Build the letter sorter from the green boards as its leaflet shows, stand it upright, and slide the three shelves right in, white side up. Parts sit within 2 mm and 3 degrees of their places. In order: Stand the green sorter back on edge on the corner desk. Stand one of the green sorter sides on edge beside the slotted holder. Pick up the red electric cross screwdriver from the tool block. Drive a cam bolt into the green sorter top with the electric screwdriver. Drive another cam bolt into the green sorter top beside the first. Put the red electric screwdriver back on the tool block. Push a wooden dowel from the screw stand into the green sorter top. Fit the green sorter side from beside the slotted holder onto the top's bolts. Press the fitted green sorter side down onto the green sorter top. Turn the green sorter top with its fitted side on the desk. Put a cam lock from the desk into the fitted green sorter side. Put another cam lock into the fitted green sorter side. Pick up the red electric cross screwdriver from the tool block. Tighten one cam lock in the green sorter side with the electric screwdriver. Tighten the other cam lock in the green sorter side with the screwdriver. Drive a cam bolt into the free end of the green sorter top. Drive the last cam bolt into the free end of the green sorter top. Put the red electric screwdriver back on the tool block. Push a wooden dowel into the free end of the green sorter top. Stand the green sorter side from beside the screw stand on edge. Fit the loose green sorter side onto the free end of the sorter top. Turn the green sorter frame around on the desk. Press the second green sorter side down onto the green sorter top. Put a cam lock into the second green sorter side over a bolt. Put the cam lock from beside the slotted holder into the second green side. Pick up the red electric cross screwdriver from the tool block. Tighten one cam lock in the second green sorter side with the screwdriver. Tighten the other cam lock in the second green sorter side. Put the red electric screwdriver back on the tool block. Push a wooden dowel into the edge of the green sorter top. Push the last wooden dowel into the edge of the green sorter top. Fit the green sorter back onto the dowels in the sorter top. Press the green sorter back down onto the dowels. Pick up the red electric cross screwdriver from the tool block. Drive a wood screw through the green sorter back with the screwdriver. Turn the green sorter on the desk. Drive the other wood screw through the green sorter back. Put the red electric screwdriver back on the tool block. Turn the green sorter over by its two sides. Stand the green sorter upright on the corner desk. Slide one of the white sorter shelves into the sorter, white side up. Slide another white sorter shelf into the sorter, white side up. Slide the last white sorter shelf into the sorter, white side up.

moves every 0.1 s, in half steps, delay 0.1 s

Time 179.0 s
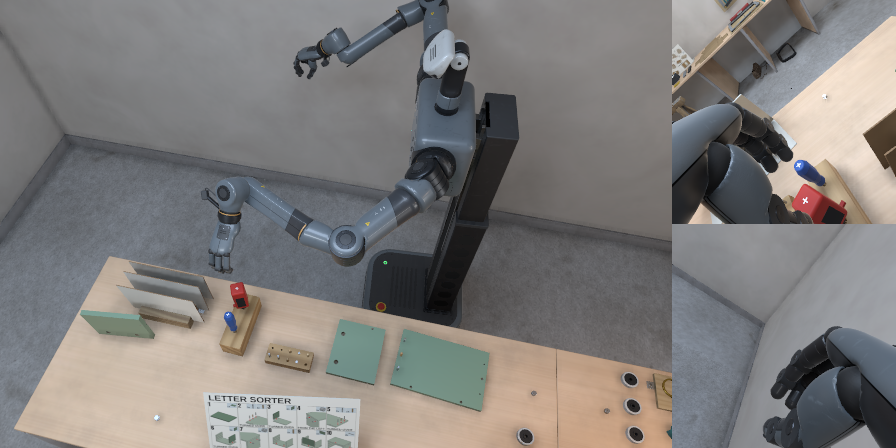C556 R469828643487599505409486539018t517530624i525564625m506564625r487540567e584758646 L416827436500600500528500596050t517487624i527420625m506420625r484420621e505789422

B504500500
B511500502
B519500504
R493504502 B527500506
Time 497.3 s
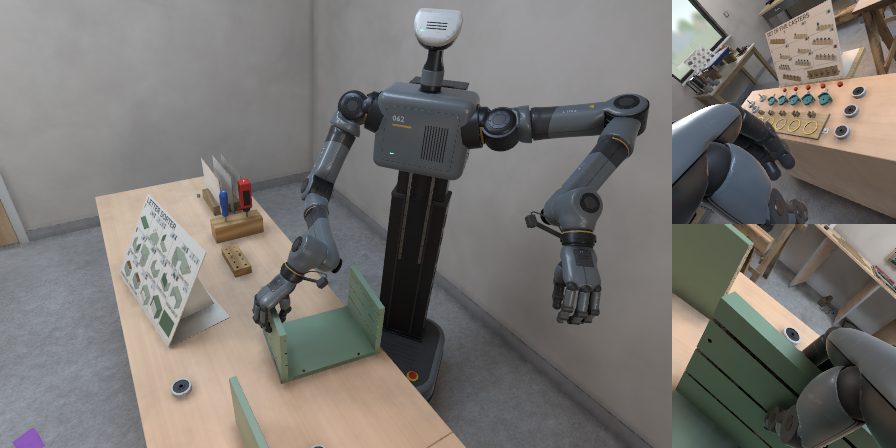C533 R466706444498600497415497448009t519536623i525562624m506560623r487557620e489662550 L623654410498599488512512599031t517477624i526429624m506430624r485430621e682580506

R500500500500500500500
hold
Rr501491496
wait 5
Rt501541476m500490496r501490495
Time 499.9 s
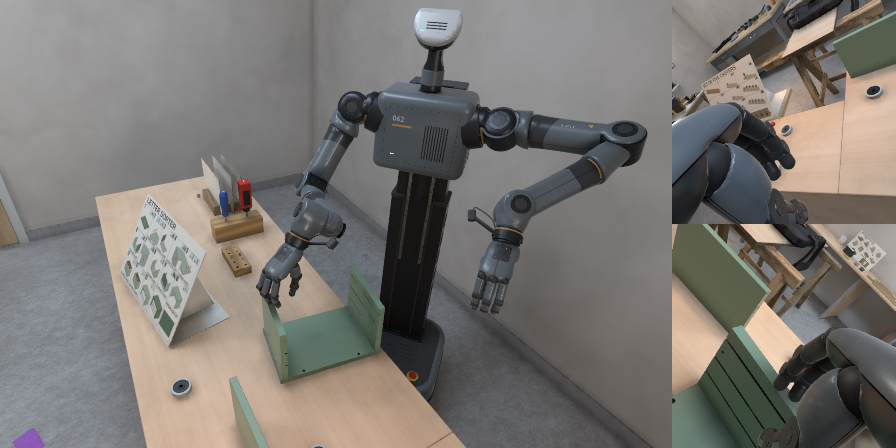C533 R475686452500600496441497420037t517520623i526573625m506573624r485573621e481663563 L584663427494599489544513589031t517477624i526429624m506430624r485430621e677595491

R550492534496438498500 L441514525500516500500
R550492534496438498500 L441512525498516500500
R550494534498438498500 L441514525498514500500
R550494534498438498500 L441514527500514500500
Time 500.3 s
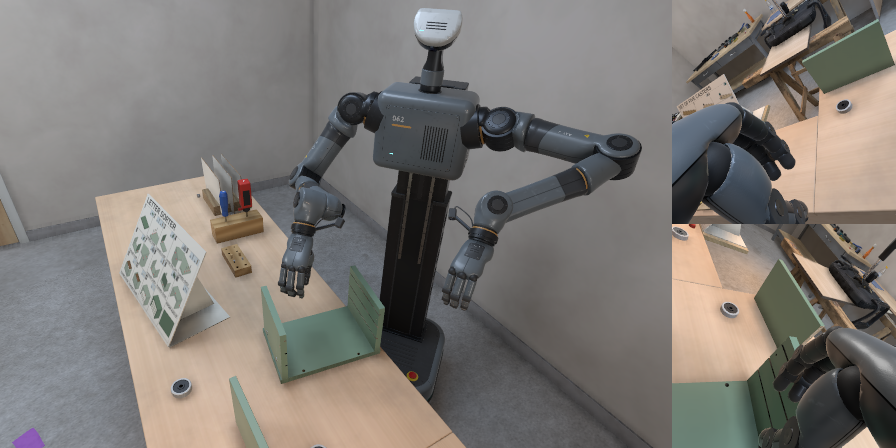C533 R485684459501600494478495403037t517520623i526573625m506573624r485573621e477662572 L572666432493599489554513583031t517477624i526429624m506430624r485430621e673600486

R550492534498438496500 L441512527500516500500
R550492534498438496500 L441512527500516502500
R550492532496438496500 L441514525500514502500e465526474
R550494532496438498500 L441514525500514500500e463524474
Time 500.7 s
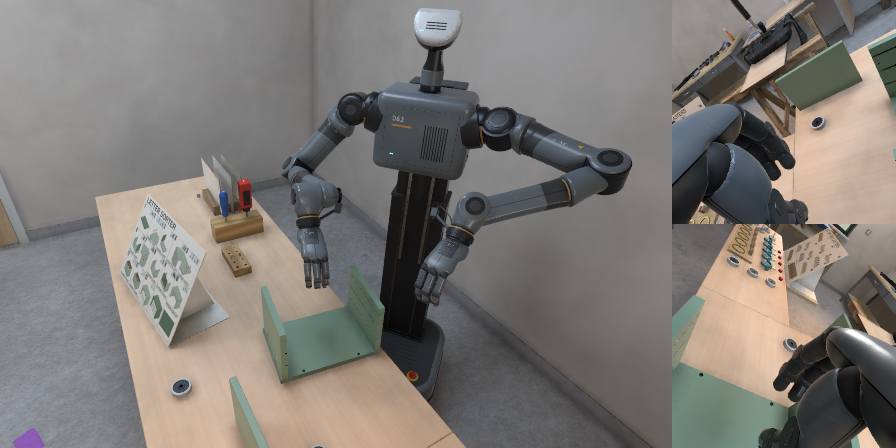C533 R497682468505600494530492405037t517520623i526573625m506573624r485573621e468655580 L557669439491599490564513576031t517477624i526429624m506430624r485430621e664609479

R550492534498438498500 L441514525500516500500e459528477
R550492534498438498500 L441514525500516500500e459526479
R550494532498438496500 L441512527498514502500e455524479
R550494532498438496500 L443512527498514502500
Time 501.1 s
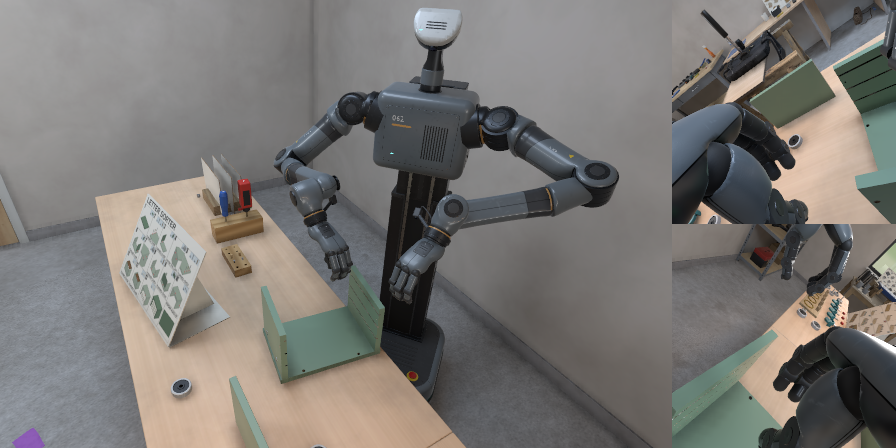C533 R507681474508600494566490425037t517520623i526573625m506573624r485573621e464651579 L546672443491599491571513569031t517477624i526429624m506430624r485430621e657613475

R550492532498438498500 L448512524500514500500
R550492532498438498500 L456510519500512500500
R548492531498442498500 L463508514500508500500
R541494525500450498500 L471506513500506502500
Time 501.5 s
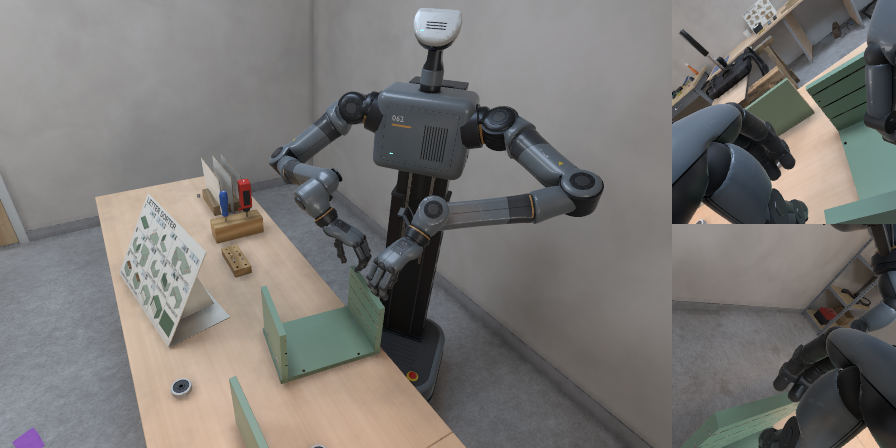C533 R520679483511599496594488469037t517520623i526573625m506573624r485573621e461648572 L533675449490599491578513561031t517477624i526429624m506430624r485430621e646618470

R530494519500464500500 L481504510500506502500
R517496510500478500500 L489502505
R509498505 L494500503
hold
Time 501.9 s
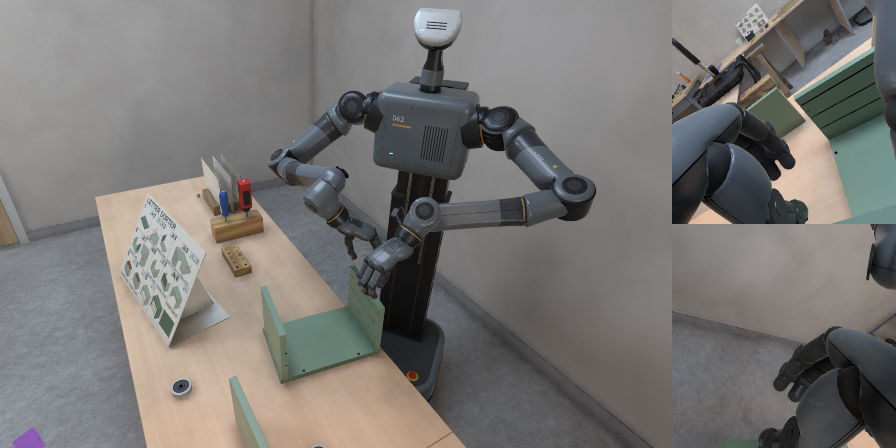C533 R525678487512599498599488492037t517520623i526573625m506573624r485573621e462647567 L529676450489599492580514558031t517477624i526429624m506430624r485430621e644619470

hold
R500516498502498498500 L500516502
R501528494 L502534504
R501530494 L502542504
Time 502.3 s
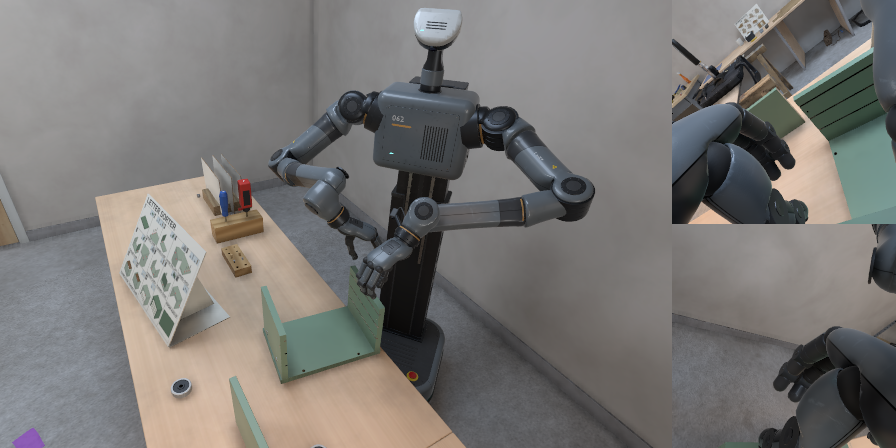C533 R526680487513599499599487493037t517520623i526573625m506573624r485573621e462648567 L529677451489599492580514558031t517477624i526429624m506430624r485430621e644620470

R499528494500500498500 L502540504
R500524498 L502534504e498514504
R500518500 L500526502
R500514502 L500518500
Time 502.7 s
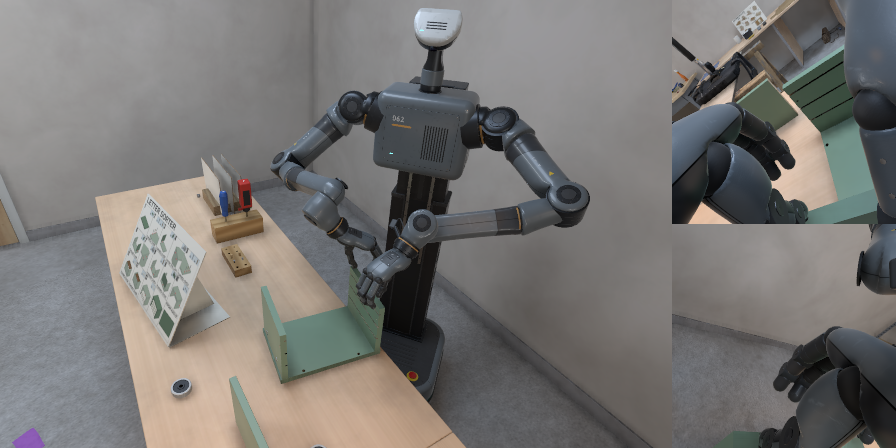C533 R526686485514599499599486493037t517520623i526573625m506573624r485573621e464650567 L529686451489599492580514558031t517477624i526429624m506430624r485430621e644625472

R500514500 L502516500
R500514500 L500514500
R500518500 L500514500
R500518500t499501501 L500516500
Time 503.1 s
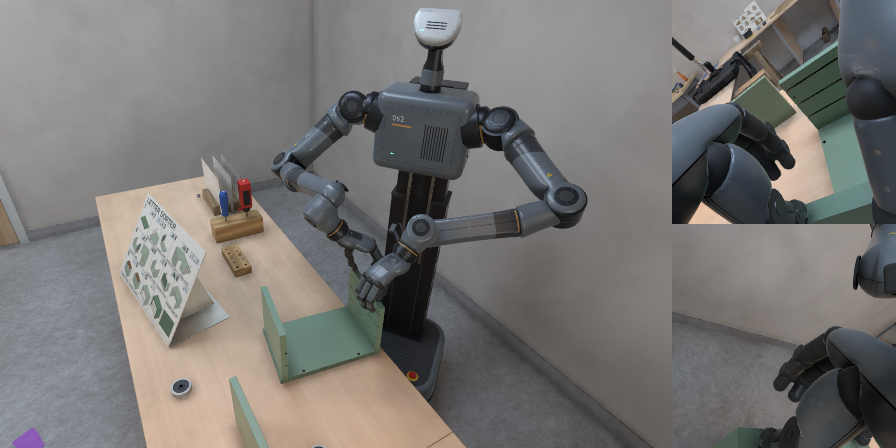C533 R526687486513599498599487493036t517520623i526573625m506573624r485573621e464650567 L529688452488599492580514558030t516476624i526429624m506430624r485430621e643627472

L500516498
hold
Lt501502500
R500520498 L500516496
R500524498 L500520496500500500500
R500530498 L500526496
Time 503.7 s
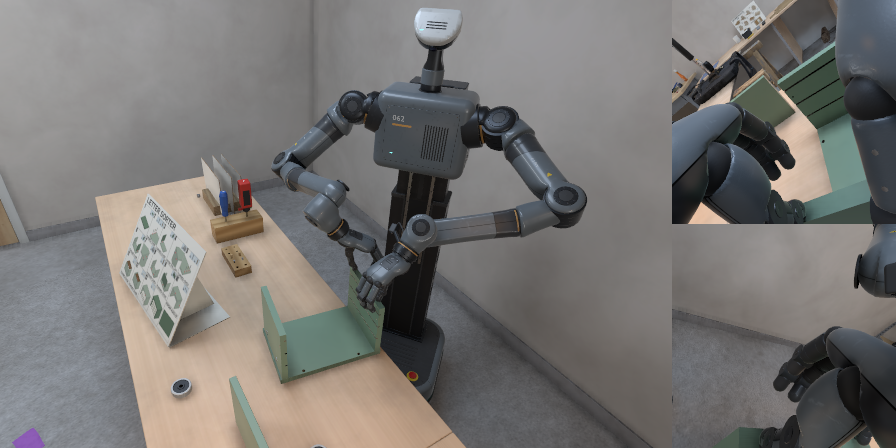C533 R525687486512599498599488493036t517521623i526573625m506573624r485573621e464650567 L529689452489599492580514558029t516475623i526429624m506430624r485430621e643627472

R500532498 L500532496t502502501
R500532498t500500501 L499536494t502503501
R500534496 L499540494
R500536496t500500501 L501542494t503504502
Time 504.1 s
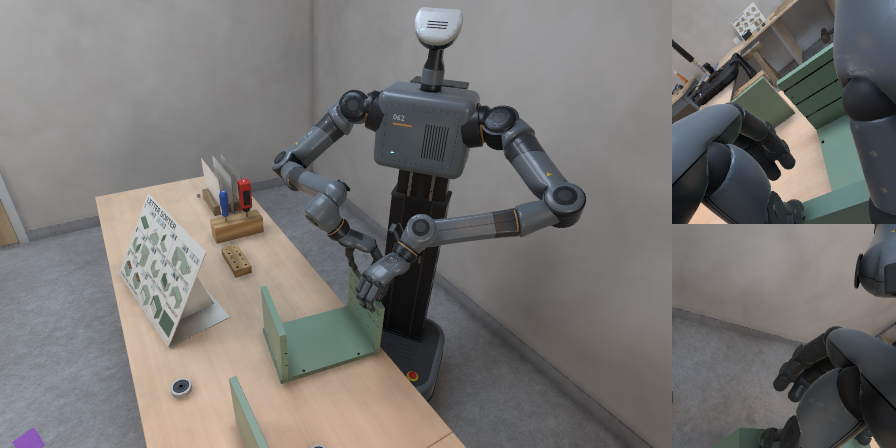C533 R526688486511599498599489493036t516521623i526573625m506573624r485573621e464650567 L529689452489599491581514557029t515475622i526429624m506430624r485430621e643627472

L501544492
L499544492
Rt501500501 L499546492t504506502
R497538494 Lt504507503
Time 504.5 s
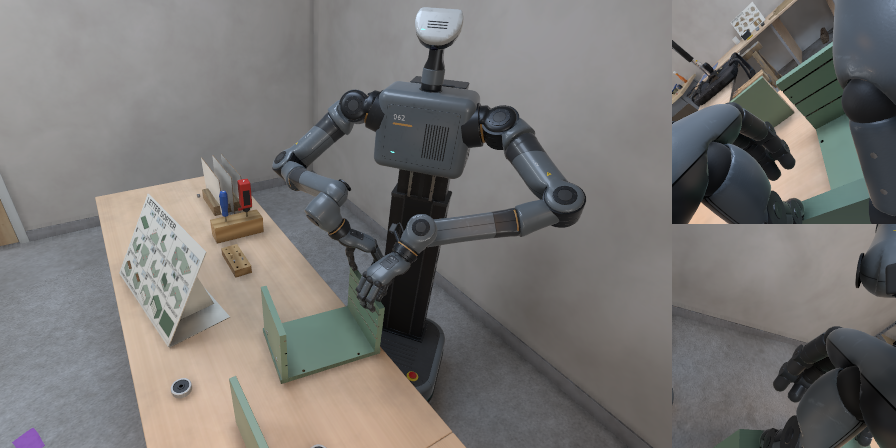C533 R526688486511599497599489493037t516520624i526573625m506573624r485573621e464650566 L529689453489599491581514557028t515474622i526429624m506430624r485430621e643627472

Lt505507503
Rt501501500 Lt505508503
hold
Lt506509502
R498536496t502501501 L499546492
R498528496 L501538494t506509502
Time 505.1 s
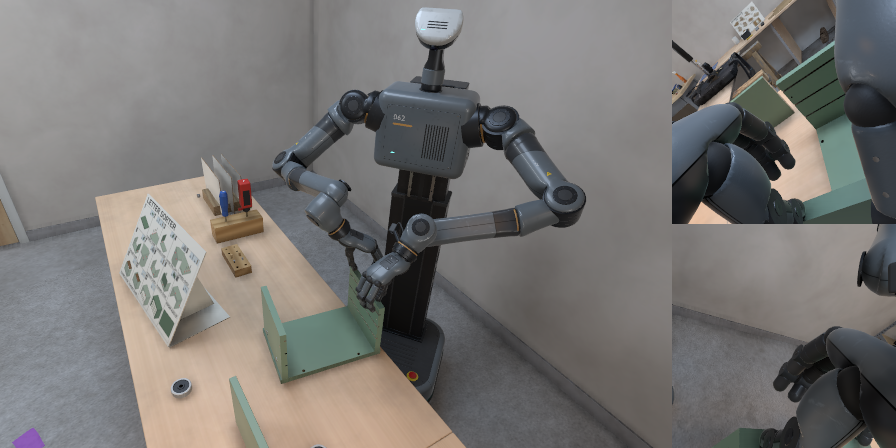C533 R526688486510599497599490493036t516520623i526573625m506573624r485573621e464650566 L529689452489599491581514557029t516475623i526429624m506430624r485430621e642627472

R496520496 L503530494t506509502
R496512496 L502520496t505510502
R496502498t501500501 L502508500
R498492500t500499501 L502490502
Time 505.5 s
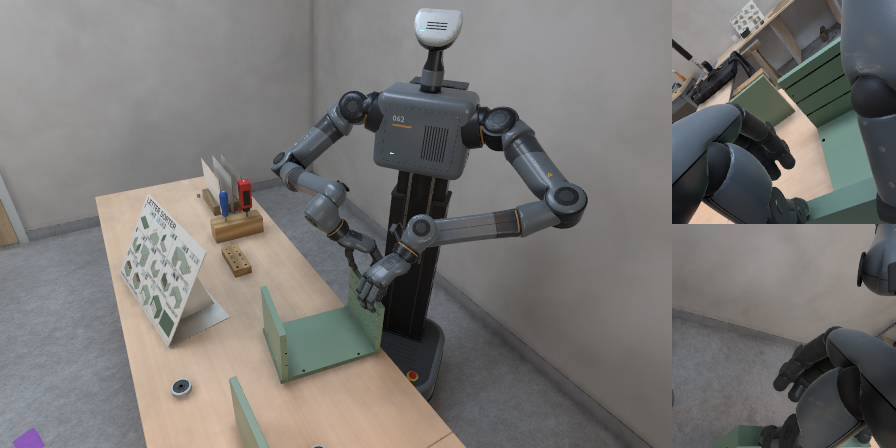C533 R525688486512599499599488493034t518522624i526573625m506573624r485573621e464650567 L530688451490599492581513558030t519476624i526429624m506430624r485430621e643627472

R498478502t500498501 L508468501t501509501
R496460502t499499500 L531450492498494500500t498500499
R490452501500502498500t499499499 L561448487500490496500t496494498e549450506
R474460501500516498500 L590462479501484494500t496493498e566442516
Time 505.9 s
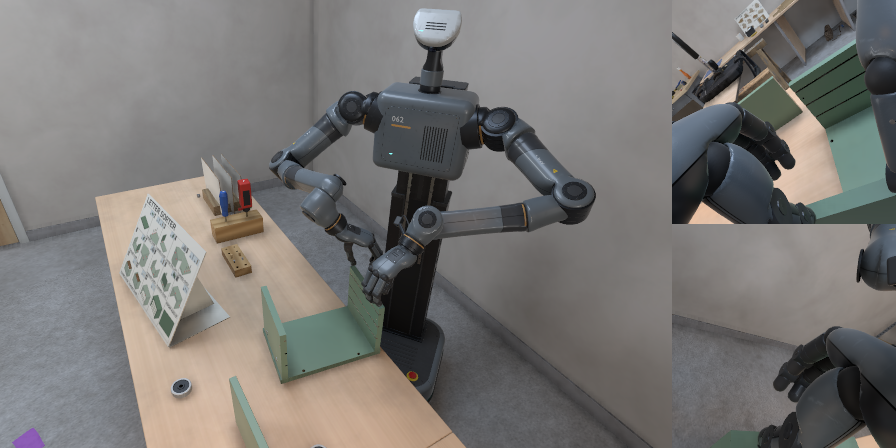C533 R524681486514599499599486493036t518521624i526573625m506573624r485573621e463649567 L534681451490599492579513560037t520483625i526429624m506430624r485430621e647623472

R454472501500532500500 L608476473501482492500
R440478503500542500500 L614482472501480492500t499498500
R434482504500544498500 L616482472503480492500
R430484504500544498500 L618482472503480490500
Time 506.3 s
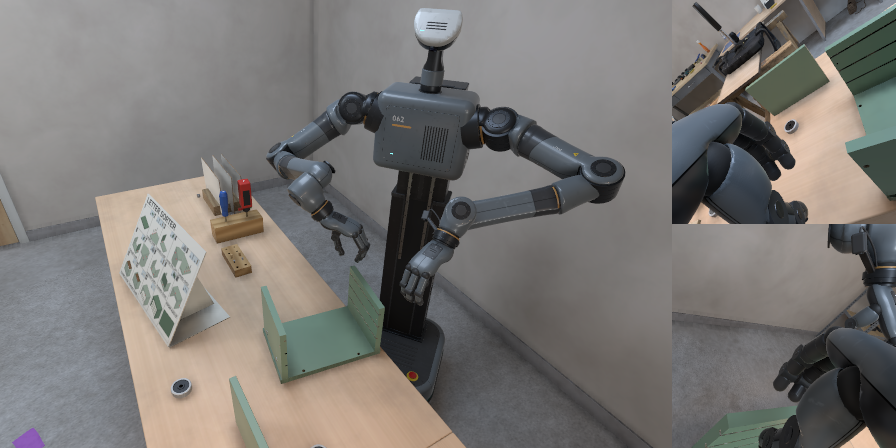C533 R514675486514599495594485469036t517520624i526573625m506573624r485573621e459645575 L558675445496600492570508571031t517477623i526429624m506430624r485430621e663611478

R432484502500542500500 L616482472501480490500
R432484502500542500500 L616484472501480492500
R432484502500544500500 L615484470503480492500
R432484502500544500500 L615482470503480490500
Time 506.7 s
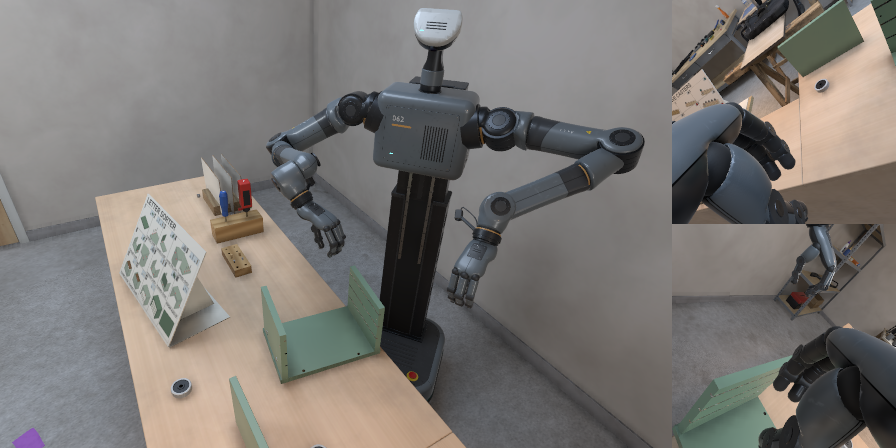C533 R496670486512599490576484436036t517520624i526573625m506573624r485573621e457641591 L588670438505600493557503582031t517477624i526429624m506430624r485430621e679593494

R432484504500542500500 L614482472501480490500
R430484504500542500500 L616482472501480490500
R432484502498542500500 L615482470501480492500
R432484502498544500500 L615482470503480492500
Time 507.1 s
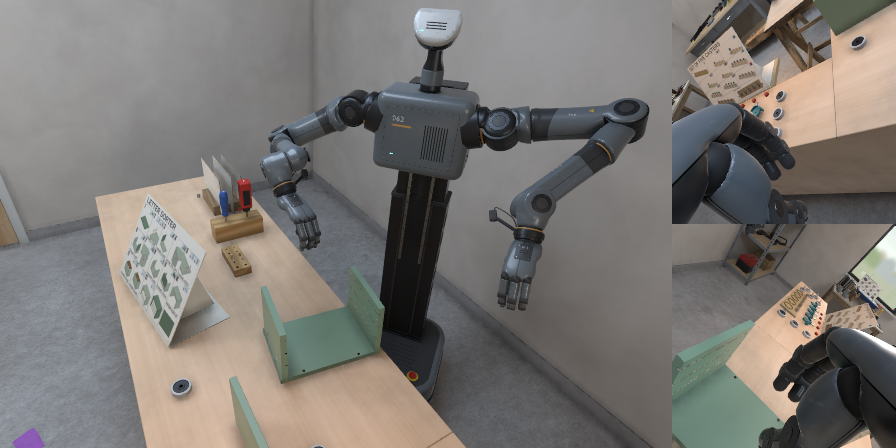C533 R483667486510599487554484418036t517520624i526573625m506573624r485573621e457638598 L610666433512599495546499589031t517477624i526429624m506430624r485430621e682582504

R434484502500544502500 L615482470503480490500
R432482502500544502500 L615482470501480490500
R432482500500544500500 L615482470501480492500e502478534
R434484502500542500500 L615482470501480492500e503486528
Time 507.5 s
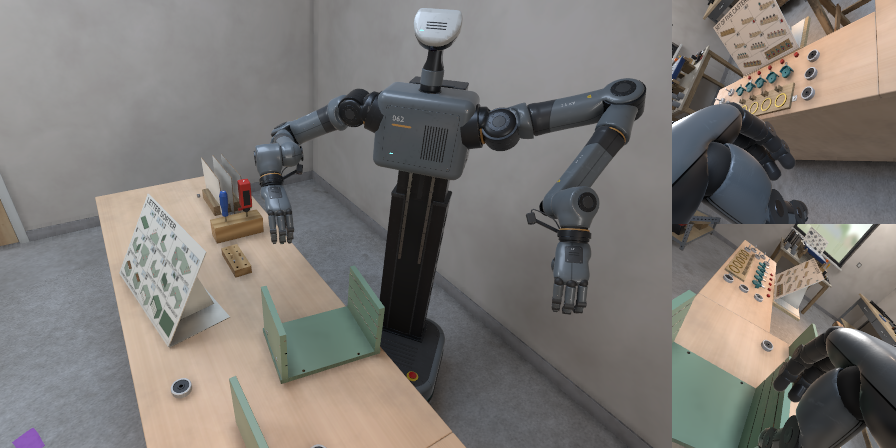C533 R468663487505599484524483404036t517520624i526573625m506573624r485573621e459637605 L636662427518598499532495595031t517477624i526429624m506430624r485430621e683573514

R434484502500542500500 L615482470501480492500
R432484502500544500500 L617482470503480490500
R432484502500544500500 L615482470503480490500
R434482500500542502500 L613482470501480490500
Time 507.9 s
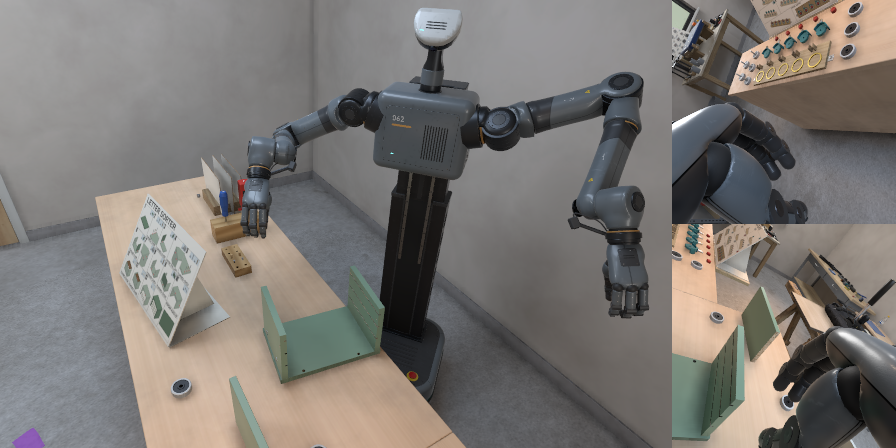C533 R452659487500599483491483402036t517520624i526573625m506573624r485573621e460638606 L662658421524597504516492598031t517477624i526429624m506430624r485430621e683570519

R434482500500542502500 L615482470501480492500
R434484502498544500500 L615482470501480492500
R436484502498542500500 L613482470501480490500
R444486501500536500500 L608482473501482490500
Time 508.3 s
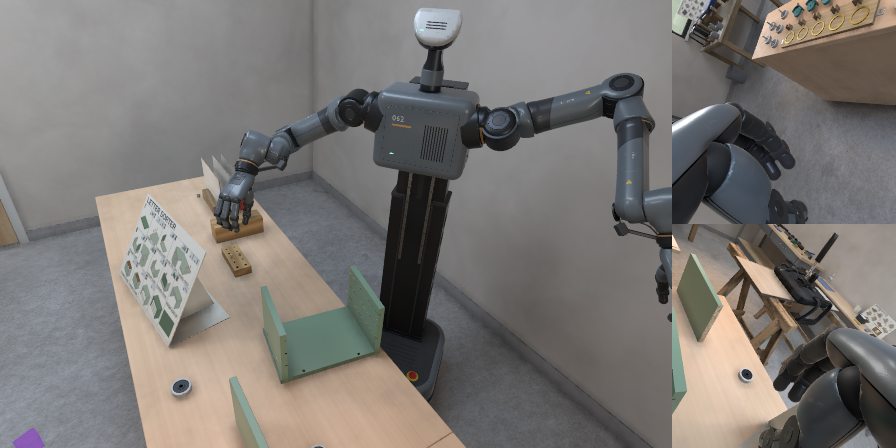C533 R436654487494598483456482412036t517520624i526573625m506573624r485573621e460640602 L691654414530595510499490600031t517477624i526429624m506430624r485430621e683571517

R454488499500530502500 L596484477501484492500
R466492500500522502500 L570488482499488494500
R478494501500514500500 L545492487500492496500
R488498501 L524494495
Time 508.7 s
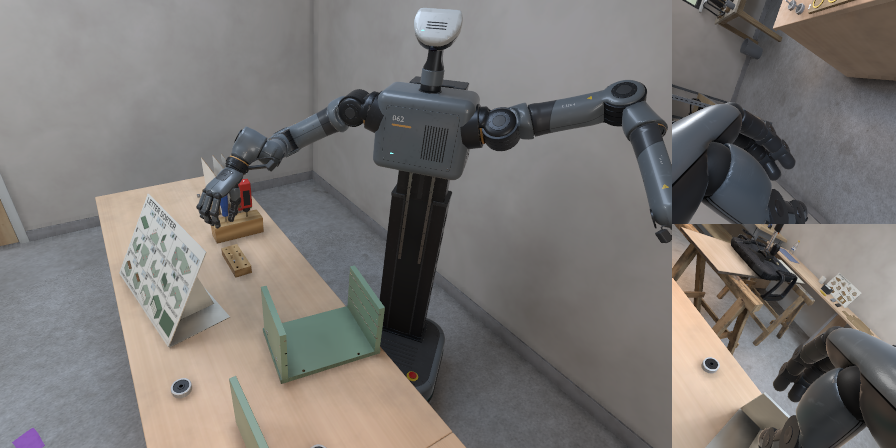C533 R428652487492598484442482421036t517520624i526573625m506573624r485573621e459640599 L707651410532594513489490599031t517477624i526429624m506430624r485430621e683574513

hold
hold
hold
hold
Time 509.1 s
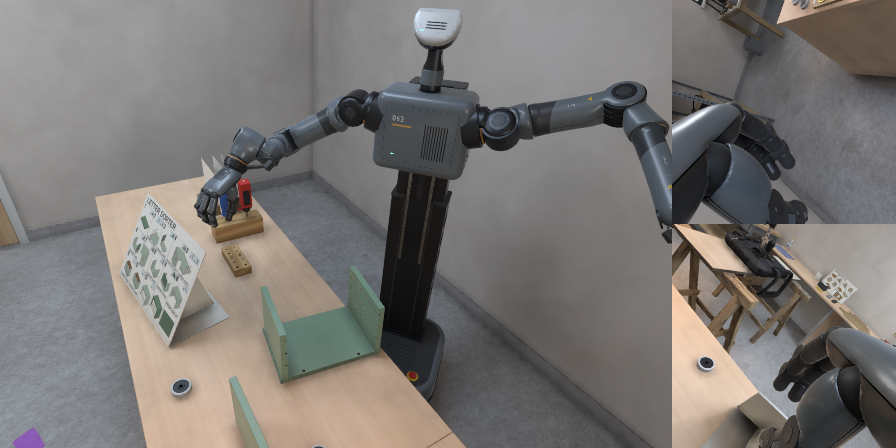C533 R427652487491598484441482421036t517520624i526573625m506573624r485573621e459640599 L708651410532594513489490599031t517477624i526429624m506430624r485430621e683574513

hold
L500502498
L500504498
hold
L500500500
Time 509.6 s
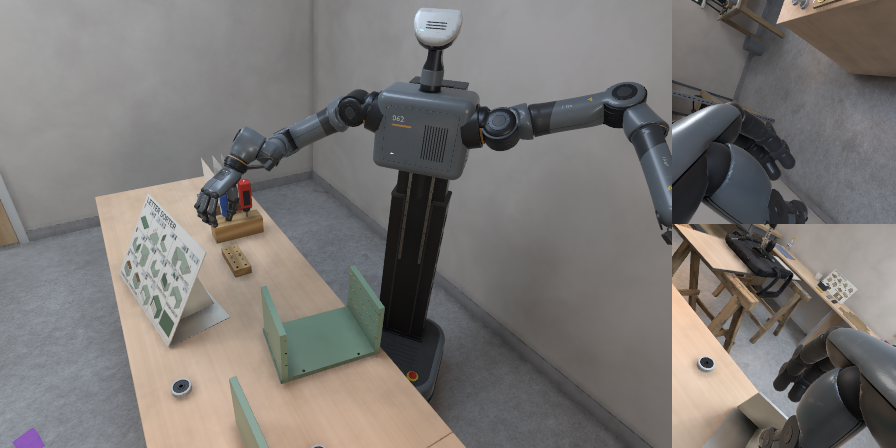C533 R427652487491598484441482421036t517520624i526573625m506573624r485573621e459640599 L708651410533594513489490599031t517477624i526429624m506430624r485430621e683575513

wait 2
B500500499
B500500495
B500500489
B500500483
B500500477
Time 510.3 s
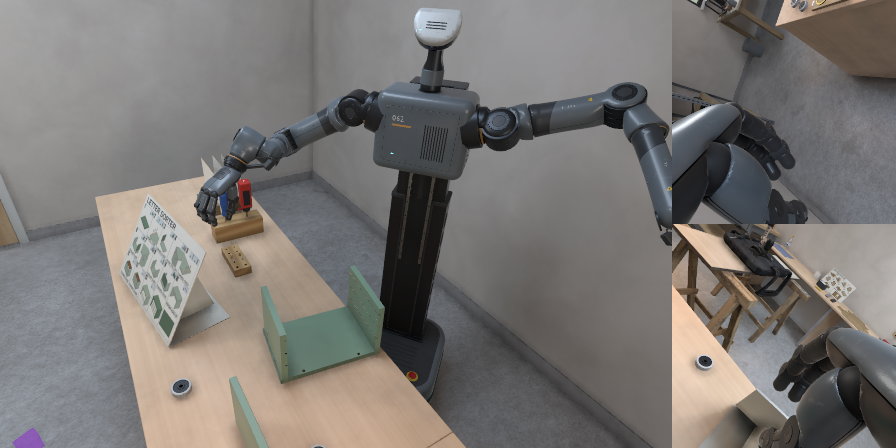C533 R426652489491598485440482422036t517520624i526573625m506573624r485573621e459640600 L706651408533594513490490599031t517477624i526429624m506430624r485430621e683575511

R498500502 L496500498 B500500472
R498500502500502500500 B500500468
B500500463
B500500458
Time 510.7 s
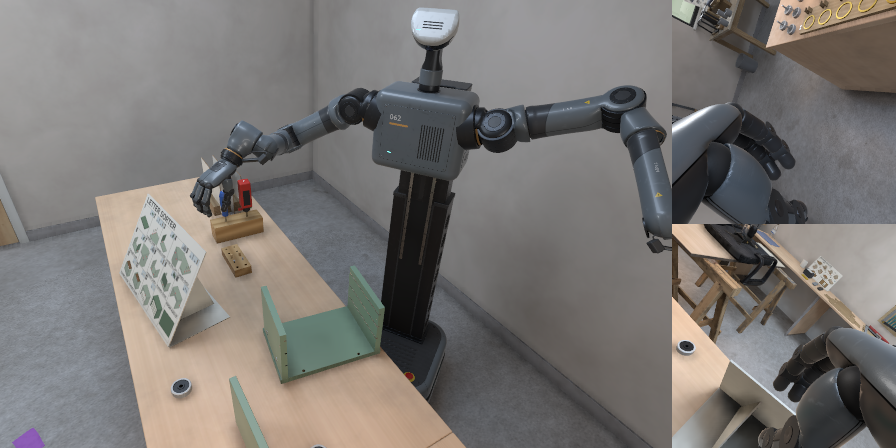C533 R418652504490598486432482428036t517520624i526573625m506573624r485573621e462640613 L689651396534594510499490599031t517477624i526429624m506430624r485430621e675575500

B500500454
L498498500 B500500450
R498500502 B500500445
B500500440
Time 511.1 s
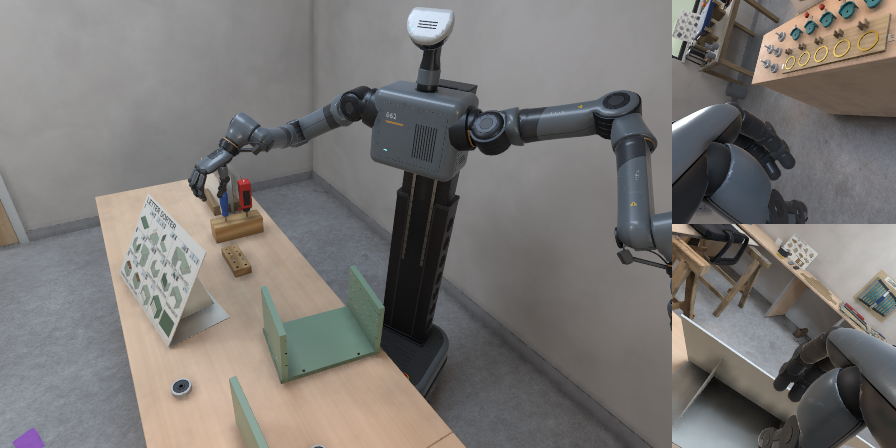C533 R409652527488598487423482439036t517520624i526573625m506573624r485573621e470640630 L662651382535594505514490599031t517477624i526429624m506430624r485430621e662575486

R500500502 B500500437
B500500434
B500500430
B500500427
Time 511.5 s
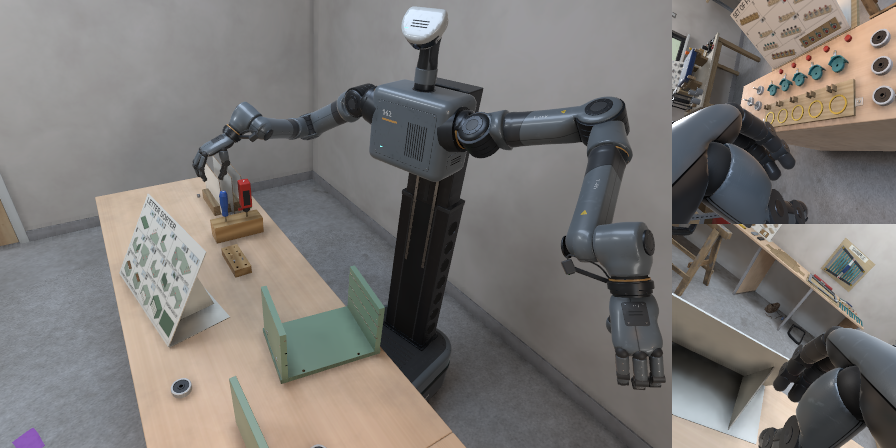C533 R403652561485598490412482455036t517520624i526573625m506573624r485573621e483640650 L622651369535594498533490594031t517477624i526429624m506430624r485430621e642575470

R500500502 L498500500 B500500424
B500500421
B500500419
B500500417
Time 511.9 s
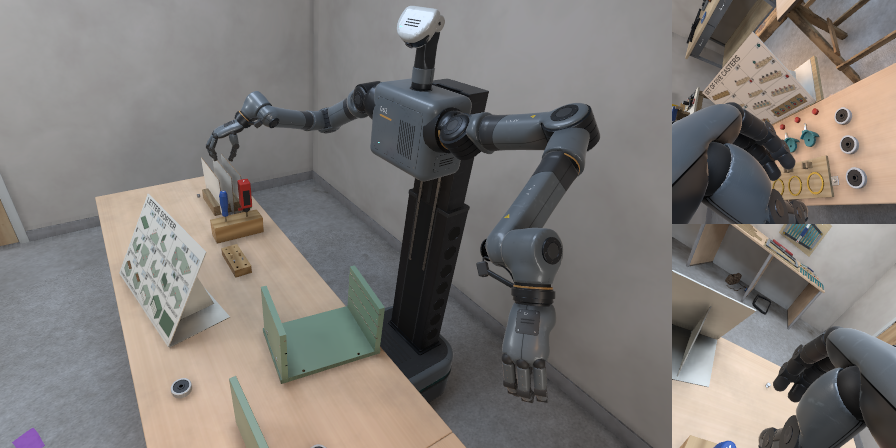C533 R404652602483598494404482477036t517520624i526573625m506573624r485573621e503640670 L573651364534594490554490584031t517477624i526429624m506430624r485430621e615575458

B500500416
B500500415
B500500415
B500500415
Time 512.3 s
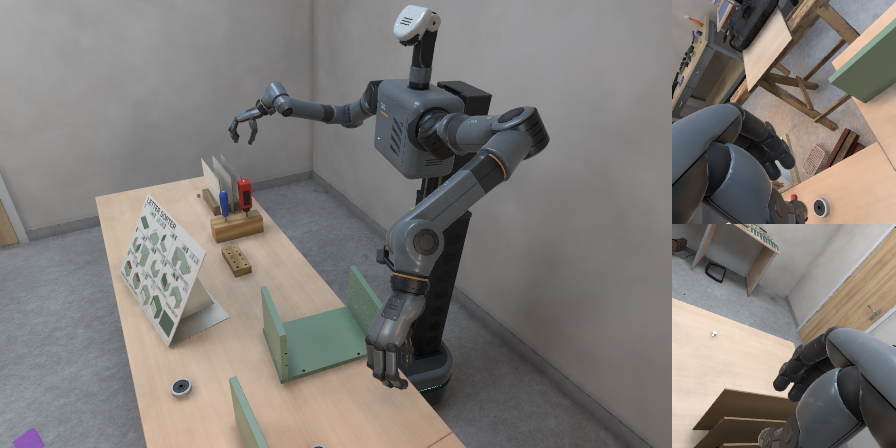C533 R417652645482598498402482502036t517520624i526573625m506573624r485573621e529640686 L519651372530594482573490567031t517477624i526429624m506430624r485430621e584575452

B500500413
B500500413
L500498502 B500500415
B500500416
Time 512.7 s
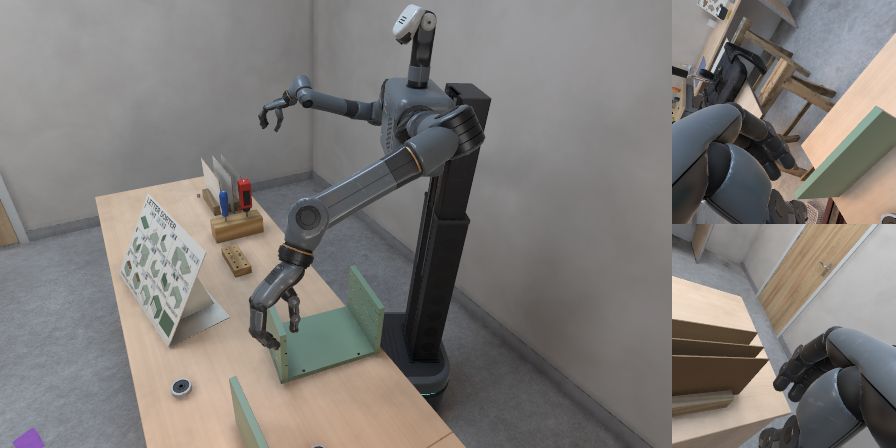C533 R440652684482598503405482527036t517520624i526573625m506573624r485573621e559640694 L468651393524594474588490546031t517477624i526429624m506430624r485430621e551575454

B500500418
B500500419
B500500421
B500500424
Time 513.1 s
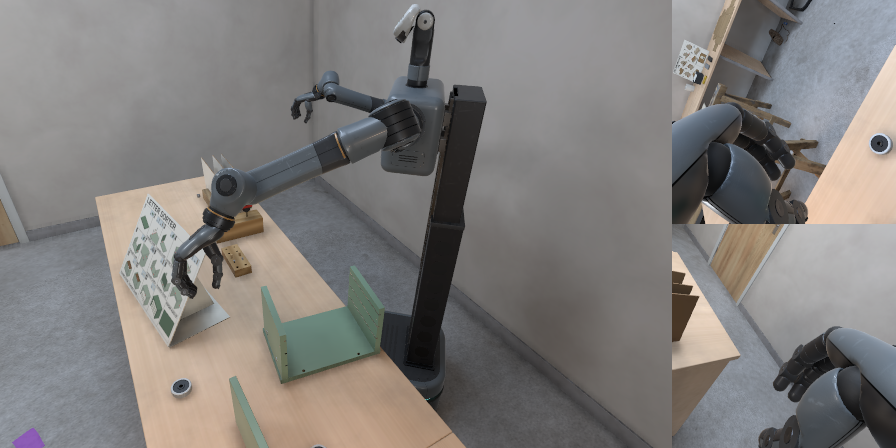C533 R471652714484598507415482550036t517520624i526573625m506573624r485573621e589640695 L426651426517594469597490523031t517477624i526429624m506430624r485430621e522575464

B500500426
L502500498 B500500429
B500500432
B500500437
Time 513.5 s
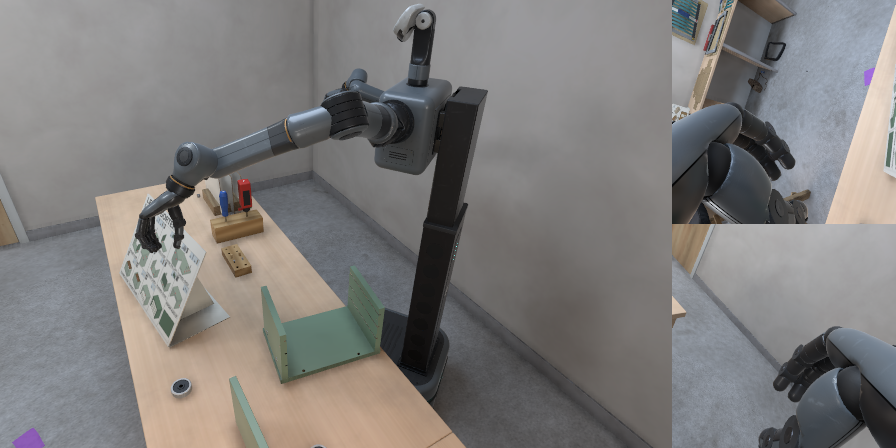C533 R504652734486598510428482568036t517520624i526573625m506573624r485573621e615640689 L396651463510594466599490501031t517477624i526429624m506430624r485430621e499575478

B500500441
B500500445
B500500449
R498500500 B500500453
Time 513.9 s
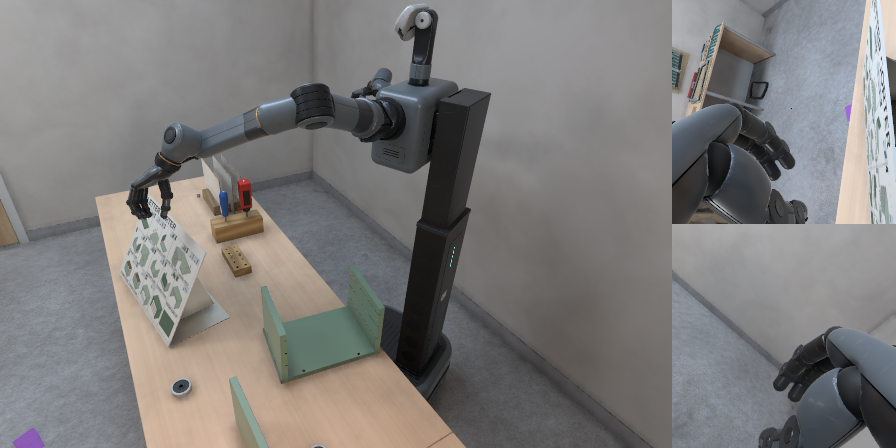C533 R533652744488598513441482579036t517520624i526573625m506573624r485573621e633640681 L379651497504594465598490483031t517477624i526429624m506430624r485430621e483575493

L502500498 B500500458
B500500462
B500500468
R500498498 B500500473
